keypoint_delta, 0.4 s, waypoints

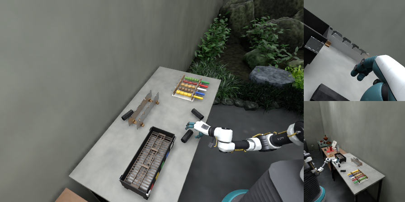R 203 942 662, -38 87 31, -67 -49 56, 66, tips 15 6 125, 24 87 126, 6 88 126, -10 40 66, -21 39 60. Base. Camera 1030, -4 69 72, 100 6 0

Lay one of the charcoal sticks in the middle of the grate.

R500511499498498505505502501t500500500i500501500m500501500r500500499l500500500 B500500500
